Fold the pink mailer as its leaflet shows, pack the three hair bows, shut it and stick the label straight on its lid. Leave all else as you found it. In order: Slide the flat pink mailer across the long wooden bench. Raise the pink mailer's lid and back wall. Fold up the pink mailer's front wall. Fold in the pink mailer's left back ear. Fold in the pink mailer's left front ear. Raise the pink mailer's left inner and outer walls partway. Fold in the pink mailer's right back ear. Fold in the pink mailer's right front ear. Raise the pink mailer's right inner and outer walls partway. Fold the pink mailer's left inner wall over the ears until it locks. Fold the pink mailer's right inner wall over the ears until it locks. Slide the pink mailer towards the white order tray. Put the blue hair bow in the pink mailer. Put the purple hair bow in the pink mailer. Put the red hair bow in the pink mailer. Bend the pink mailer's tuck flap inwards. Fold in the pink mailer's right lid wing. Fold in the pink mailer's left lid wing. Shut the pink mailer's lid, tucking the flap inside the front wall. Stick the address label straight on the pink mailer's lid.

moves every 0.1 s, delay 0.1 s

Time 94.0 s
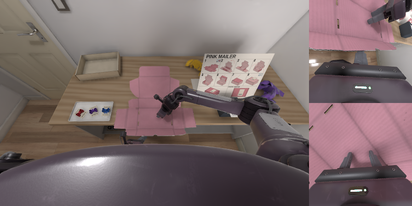C560 R509676329476596516555500584052e591588290 L486669289551564557584449482000e383593241 E500560

L501484529493507501500
L500493533493508502500
L499502534493508503500
L498509530494506503500
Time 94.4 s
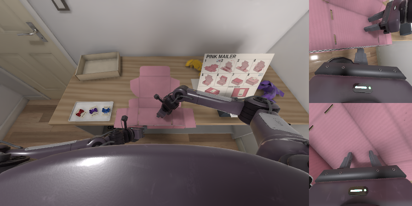C560 R509676329476596516556500583052e592588289 L486664302555572542583449478000e379585252 E500560

L498512523495505503500
L498509513
L498504506499500501500
hold
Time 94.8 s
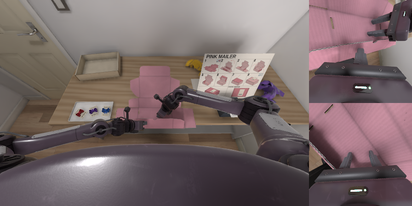C560 R509676329476596516556500583052e591588289 L486667308556575536583450476000e381586256 E500560

hold
hold
L499501501501499500500
L498493494503497499500
L496482488504495498500
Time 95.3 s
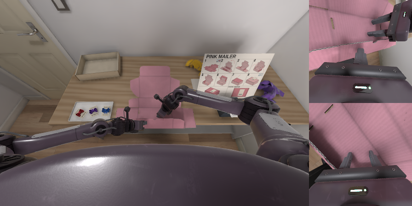C560 R509676329476596516556500583052e591588289 L485666307555575537583450476000e380586255 E500560

L489470494
L481463506
L472474521499501500500
L466490530496502500500
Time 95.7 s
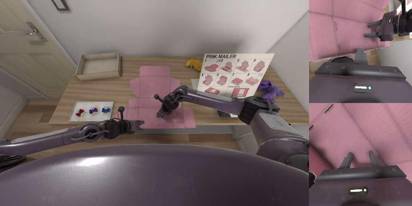C560 R509676330476596516556500583052e592588289 L481654306555573541583449478000e375577252 E500560

L466502536493504499500
L469508539491505499500
L470511539490505499500e507503522
L471511539490505499500
